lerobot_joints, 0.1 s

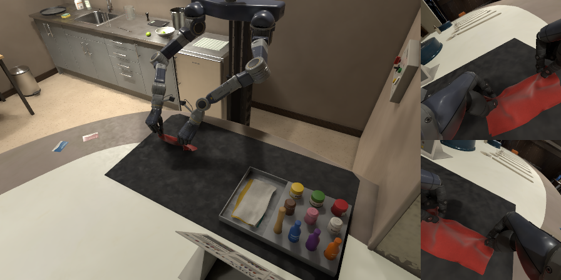R joints 31 56 -81 67 40 -47 47, 639 -106 74, 1 24 -97, 100 -1 1, 0, tips 15 39 126, 16 52 126, 6 45 62, -10 43 56, -22 42 51. L joints 17 81 -119 63 56 -28 81, 637 38 67, 1 -26 -97, -100 3 -1, 0, tips 17 -38 123, 21 -51 125, 6 -45 63, -10 -43 56, -22 -42 51. Torso joints 790. Base. Camera 1405 709 989, -62 -40 -67, -51 86 -4
{"right_j1.pos": 31.1, "right_j2.pos": 56.3, "right_j3.pos": -80.6, "right_j4.pos": 67.4, "right_j5.pos": 39.8, "right_j6.pos": -47.3, "right_j7.pos": 46.7, "right_grip.pos": 0, "right_thumb_x.pos": 14.9, "right_thumb_y.pos": 39.2, "right_thumb_z.pos": 125.7, "right_index_x.pos": 16.5, "right_index_y.pos": 51.9, "right_index_z.pos": 125.7, "right_middle_x.pos": 6.4, "right_middle_y.pos": 44.8, "right_middle_z.pos": 62.5, "right_ring_x.pos": -9.9, "right_ring_y.pos": 43.1, "right_ring_z.pos": 55.8, "right_little_x.pos": -22.1, "right_little_y.pos": 41.9, "right_little_z.pos": 51.1, "left_j1.pos": 16.8, "left_j2.pos": 80.6, "left_j3.pos": -119.3, "left_j4.pos": 63.3, "left_j5.pos": 55.6, "left_j6.pos": -28.4, "left_j7.pos": 80.6, "left_grip.pos": 0, "left_thumb_x.pos": 16.8, "left_thumb_y.pos": -37.7, "left_thumb_z.pos": 123.5, "left_index_x.pos": 20.6, "left_index_y.pos": -51.4, "left_index_z.pos": 124.6, "left_middle_x.pos": 6.4, "left_middle_y.pos": -45.1, "left_middle_z.pos": 62.7, "left_ring_x.pos": -10.1, "left_ring_y.pos": -42.7, "left_ring_z.pos": 56.1, "left_little_x.pos": -22.1, "left_little_y.pos": -42.1, "left_little_z.pos": 51.1, "t1.pos": 790.1, "forward.pos": 0.0, "left.pos": 0.0, "turn_left.pos": 0.0}

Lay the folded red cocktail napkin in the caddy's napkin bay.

{"right_j1.pos": 31.5, "right_j2.pos": 56.2, "right_j3.pos": -80.6, "right_j4.pos": 68.1, "right_j5.pos": 39.7, "right_j6.pos": -47.5, "right_j7.pos": 46.8, "right_grip.pos": 0, "right_thumb_x.pos": 17.0, "right_thumb_y.pos": 63.2, "right_thumb_z.pos": 116.7, "right_index_x.pos": 20.5, "right_index_y.pos": 31.2, "right_index_z.pos": 117.4, "right_middle_x.pos": 6.4, "right_middle_y.pos": 44.8, "right_middle_z.pos": 62.4, "right_ring_x.pos": -10.0, "right_ring_y.pos": 43.3, "right_ring_z.pos": 55.7, "right_little_x.pos": -21.7, "right_little_y.pos": 41.9, "right_little_z.pos": 51.1, "left_j1.pos": 17.3, "left_j2.pos": 81.5, "left_j3.pos": -118.9, "left_j4.pos": 64.5, "left_j5.pos": 56.1, "left_j6.pos": -29.2, "left_j7.pos": 80.3, "left_grip.pos": 0, "left_thumb_x.pos": 17.4, "left_thumb_y.pos": -53.5, "left_thumb_z.pos": 117.4, "left_index_x.pos": 19.4, "left_index_y.pos": -36.4, "left_index_z.pos": 117.5, "left_middle_x.pos": 6.4, "left_middle_y.pos": -45.2, "left_middle_z.pos": 62.7, "left_ring_x.pos": -10.2, "left_ring_y.pos": -42.9, "left_ring_z.pos": 55.9, "left_little_x.pos": -21.4, "left_little_y.pos": -41.9, "left_little_z.pos": 51.4, "t1.pos": 790.1, "forward.pos": -0.1, "left.pos": 0.0, "turn_left.pos": 0.0}
